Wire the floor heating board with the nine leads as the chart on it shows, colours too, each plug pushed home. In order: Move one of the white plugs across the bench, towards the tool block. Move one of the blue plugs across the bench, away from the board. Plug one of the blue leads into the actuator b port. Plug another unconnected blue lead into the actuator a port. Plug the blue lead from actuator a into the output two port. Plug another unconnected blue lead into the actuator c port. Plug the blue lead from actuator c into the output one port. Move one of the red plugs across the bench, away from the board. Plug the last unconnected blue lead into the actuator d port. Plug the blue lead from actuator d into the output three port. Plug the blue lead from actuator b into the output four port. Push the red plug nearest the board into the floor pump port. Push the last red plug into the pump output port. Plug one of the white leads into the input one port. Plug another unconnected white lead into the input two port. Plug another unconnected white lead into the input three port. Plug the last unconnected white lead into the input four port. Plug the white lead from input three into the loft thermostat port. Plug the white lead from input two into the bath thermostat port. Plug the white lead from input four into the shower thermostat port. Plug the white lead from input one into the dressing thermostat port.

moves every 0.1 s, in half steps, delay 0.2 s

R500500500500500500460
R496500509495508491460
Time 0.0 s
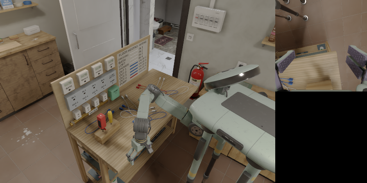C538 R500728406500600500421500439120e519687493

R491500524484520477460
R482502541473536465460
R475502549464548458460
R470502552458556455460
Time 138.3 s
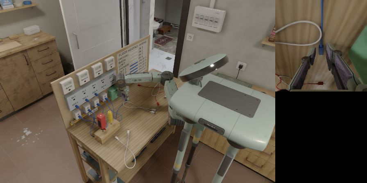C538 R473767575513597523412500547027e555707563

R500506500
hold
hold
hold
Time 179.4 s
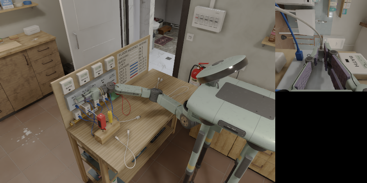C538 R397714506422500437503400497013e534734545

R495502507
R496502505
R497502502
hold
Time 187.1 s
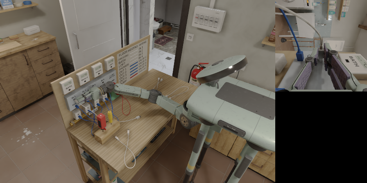C538 R398714506424499436503400498013e533737544

R507500489500508500500
hold
hold
hold
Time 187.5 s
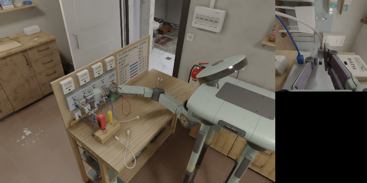C538 R400714503418500443502400498013e538734548

hold
R498500504498502504500
R495502507493502508500
R492502507493502508500
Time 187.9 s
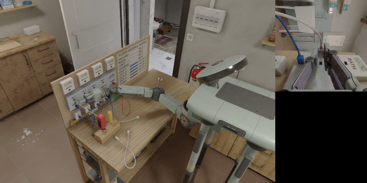C538 R400714503417499444502400498013e538734548

R492502507496502505500
R494500506
R494500506e495494499
R491500505
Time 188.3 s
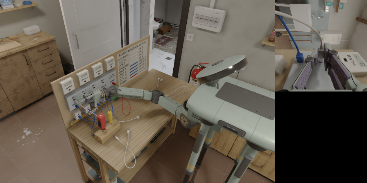C538 R399714504417493445507400501013e537740547

hold
R497500499
R497500499
hold
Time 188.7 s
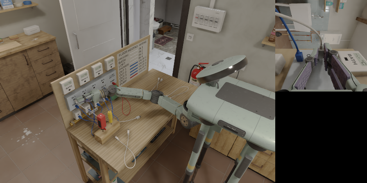C538 R398714505417493445507400502013e536739546

R498500504500494500500
R498500508500486500500
R497500511500484500500
R495502512500490500500
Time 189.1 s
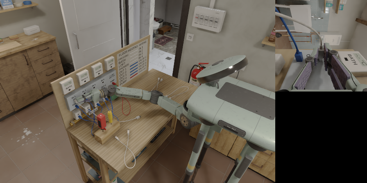C538 R397714505419493442507400502013e535740545

R494502513500496500500
R492500514
R494500510499500498500
R498502504
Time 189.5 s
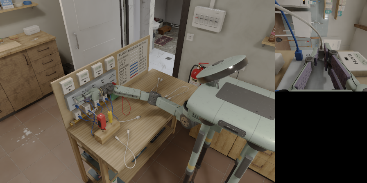C538 R397714507424493436507400502013e531741542

R498502501
hold
R499502503
hold
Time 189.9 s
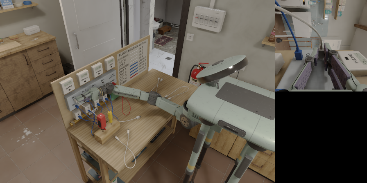C538 R397714507424493436507400503013e531740542

hold
hold
R501502502500500500510
R501502502500500500507
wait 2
R501500497502502499500
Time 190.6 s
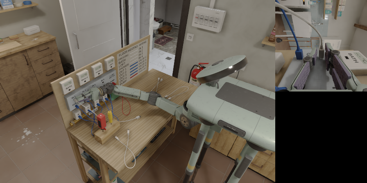C538 R397714507424493436507400503020e531741542

R501500497502508496500
R500496496502512492500
R500496496502516492500
R500498496502516492500
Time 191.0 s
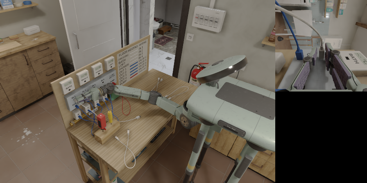C538 R397714507421496439505400501020e532740543

hold
R502500499
hold
hold
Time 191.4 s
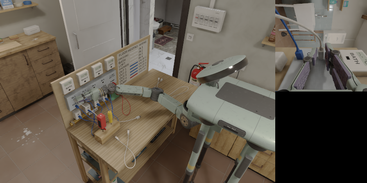C538 R397714506416500445500400500020e536733547

R500500500500500500480
hold
R500500500
hold
hold
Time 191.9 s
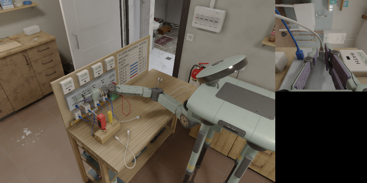C538 R397714506416500445500400500015e536733547

hold
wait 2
R499500503
R497500506
R494500510
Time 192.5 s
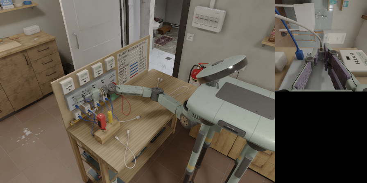C538 R397714506416500445500400500013e536733547

R492500514
R489500518
R489502520
R488502523
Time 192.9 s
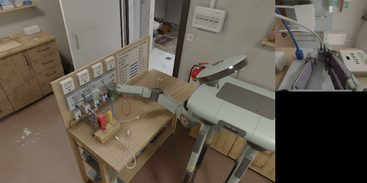C538 R397714506417500444500400500013e535734546

R487502526
R489502520
R490502515
R493502511
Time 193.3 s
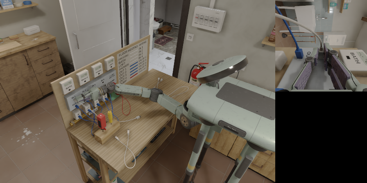C538 R396713507418501443500400499013e534734545

R494502506
R497502502
R499502498
R501502497
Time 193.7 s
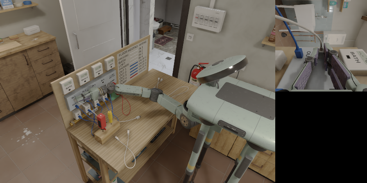C538 R396714507417500444500400500013e534734546

hold
hold
R501502502
R501502502499500498514
R501502502
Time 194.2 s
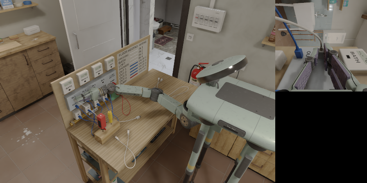C538 R396714507416500446500400500013e535734546

hold
hold
R504498502
R526498508
